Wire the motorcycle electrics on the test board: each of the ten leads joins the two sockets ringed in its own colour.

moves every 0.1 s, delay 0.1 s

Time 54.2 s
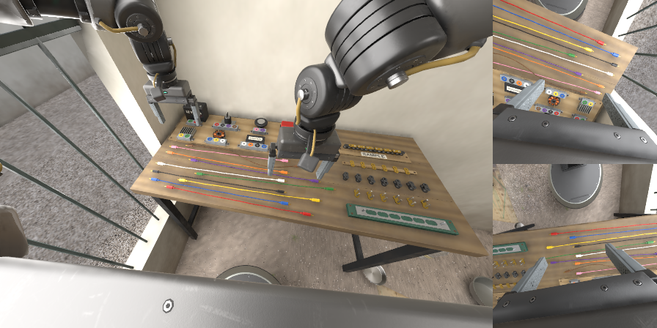C551 R528583313500600500400500509110e585489303 L443582365500600500400500509110e402499319

hold
B502500495
B509500483
B517500467
L503501503 B525499451
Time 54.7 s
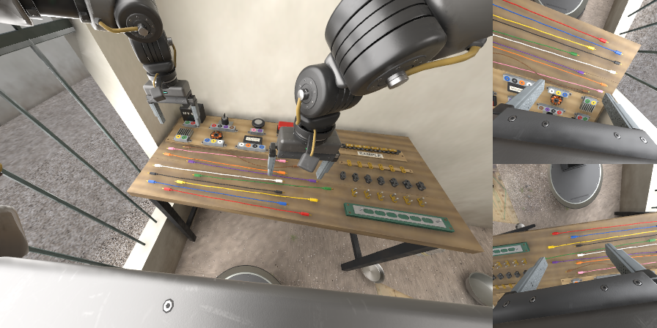C551 R528583313501600500400500509110e586489304 L443582365501600501400500509110e403499321

R504502504 B531498439
R504501502 L504501503 B534498433
B536498430
L501499499 B535498432
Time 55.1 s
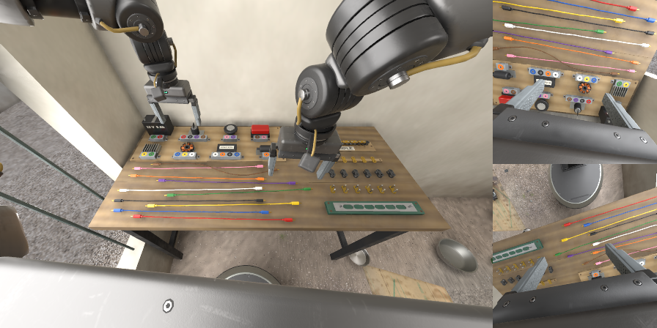C551 R528583312500600500400500509110e585489302 L444583365500600500400500509110e403499319

B533498436
B527498447
B521499460
L499499498 B512499477
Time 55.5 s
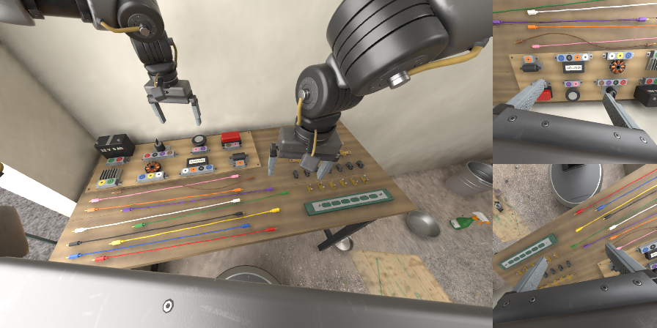C551 R528583312500600500400500509110e585489302 L444583365500600500400500509110e403499319

R498499497 B504500495
R496498497 L496498496 B500500509
B499500524
R498500500 L497500499 B500500538
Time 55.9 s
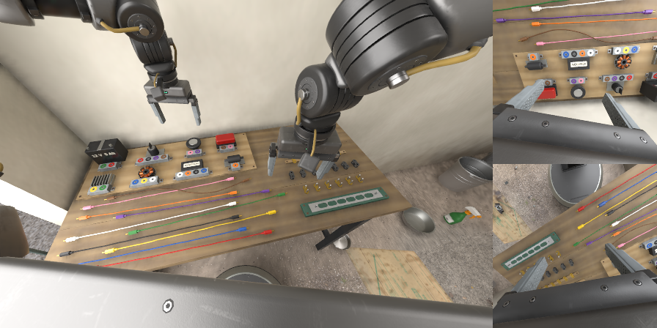C551 R528583313500600500400500509110e585489304 L443582365500600500400500509110e403499320

B500500550
B500500559
R498500500 L498500499 B500500567
B500500573
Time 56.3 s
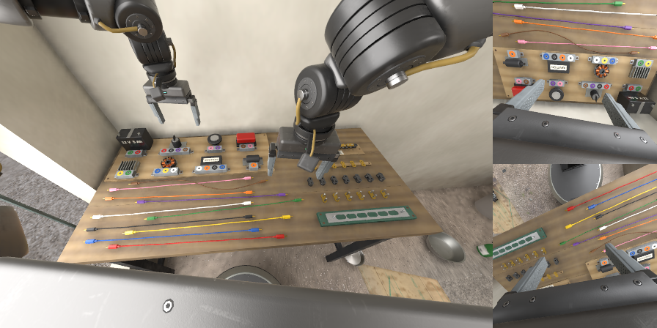C551 R527583313500600500400500509110e585489303 L443583365500600500400500509110e402499319

B500500576
B500500577
B500500576
B500500570
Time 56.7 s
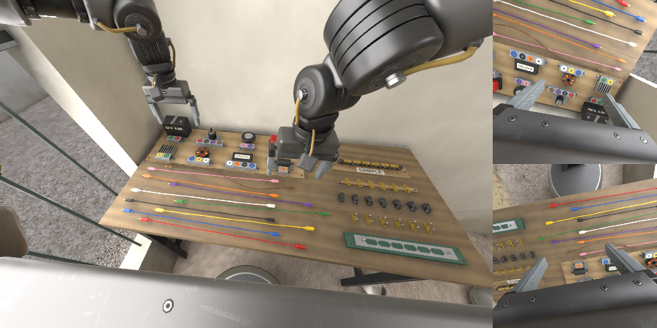C551 R527583313500600500400500509110e585489303 L443583365500600500400500509110e402499319

B500500564
B500500554
B500500543
R502500500 L502499500 B500500530
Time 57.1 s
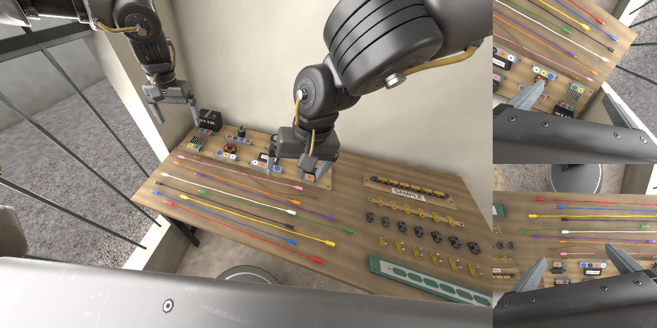C551 R527583313500600500400500509110e585489303 L443582365500600500400500509110e402499319

B500500516
R503500499 L503499501
L503500501
L502500500
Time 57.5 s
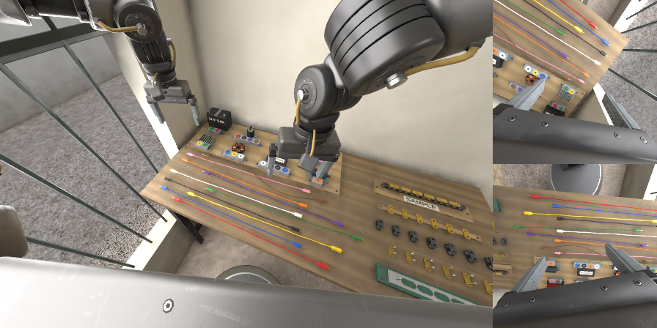C551 R528583313500600500400500509110e585489303 L443582365500600500400500509110e402499320

hold
hold
hold
hold
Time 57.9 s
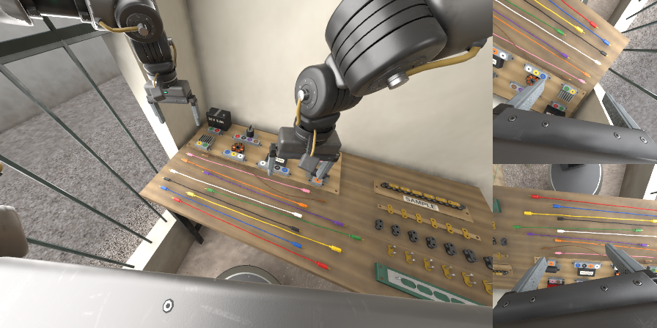C551 R528583313500600500400500509110e585489303 L443582365500600500400500509110e403499320

hold
R500500500500502500460 L500500500500507500460
R500500500500505500460 L499500500500514500460
R499500500501509500460 L499500500500524500460
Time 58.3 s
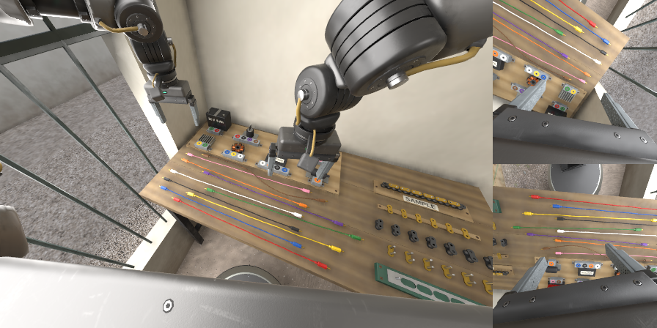C551 R528583313500600500401500513096e585489303 L443582365500600500402500521083e402499319

R499500500501512500460 L500500499500532500460
R500500500502515500460 L500500499500539500460e504493497
R500500501503517499460 L500500499500545500460
R500500501504518498461 L500500499500548500500e502497499
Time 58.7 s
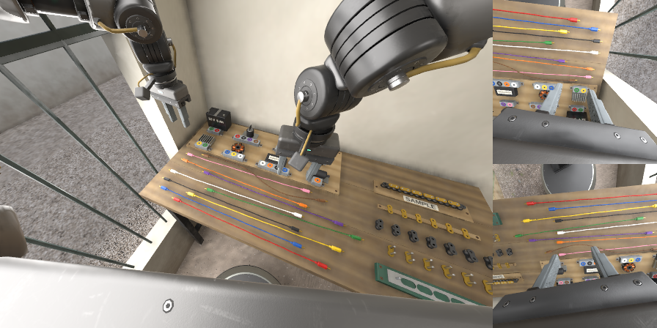C551 R527583313501600503405500531046e584488303 L443583365500600500423500564032e403497318

R499501502504518498500 L501500499500549500500
R500503502505518498500 L501503499500548500500
R501505502506518497500 L503505499500549500500e500504502
R503508502507518496500 L504507498500549500500e499506504
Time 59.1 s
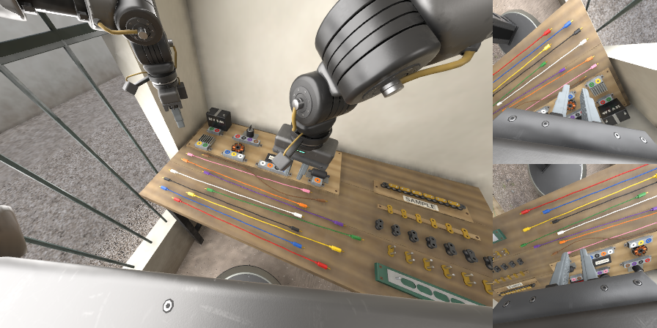C551 R528584314506599509416500554021e580487304 L444583364500600500480500598021e404497318

R504510502507519495500 L504510498500549500500e500505504
R506512501506519494500 L504512497500549500500e500507505
R510515499506518494500 L505515497500549500500
R513518499506518493500 L506517497500549500500e499513507
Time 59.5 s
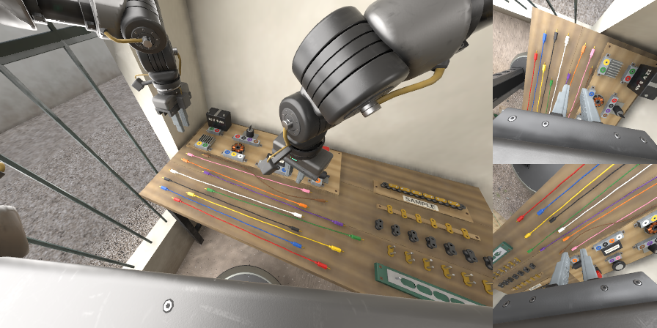C551 R530589314516598515432500574021e571488305 L446588363500600500546500589021e404500320

R516520498506518493500 L506519497500549500500e500513508
R519521496505518492500 L506522497500550500500e500514509
R521522495505518492500 L506522497499549499500e500515509
R525523493504519492500 L507523496497549499500
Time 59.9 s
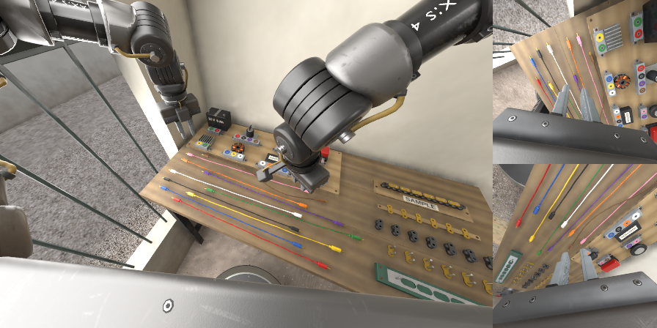C551 R539599313532593516456500590021e562492309 L448598362500600499595500533021e404505324

R528523493504518492500e485516511 L506522496495548499500e508516511
R532523491503518491500 L507522496492549500500e517516513
R534522490503518491500 L507523496489548501500
R536522489502518491500 L507523495487547504500
